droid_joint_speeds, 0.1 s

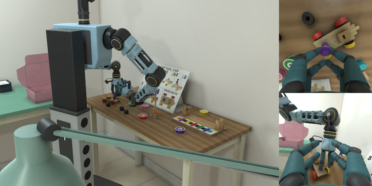R joints 24 42 -87 87 -145 -53 -98, 372 -16 165, 43 87 24, 87 -47 14, 28, tips 18 -22 131, 19 22 131, -19 23 131, -19 -22 131. L joints 37 20 -65 84 -138 86 115, 434 69 57, -1 -1 -100, 48 88 -1, 7, tips 19 11 130, 19 -13 130, -19 -5 128, -19 6 128. Torso joints 793. Base. Camera -1201 -1148 719, 81 51 -30, 53 -85 0

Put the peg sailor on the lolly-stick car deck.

[0.00, 0.00, 0.00, 0.00, 0.00, 0.00, 0.00, 0.75, 0.000, 0.000, 0.000, 0.000, 0.000, 0.000, 0.000, 0.000, 0.000, 0.000, 0.000, 0.000, 0.00, 0.00, 0.00, 0.00, 0.00, 0.00, 0.00, 1.00, 0.000, 0.000, 0.000, 0.000, 0.000, 0.000, 0.000, 0.000, 0.000, 0.000, 0.000, 0.000, 0.000, 0.000, 0.000, 0.00]
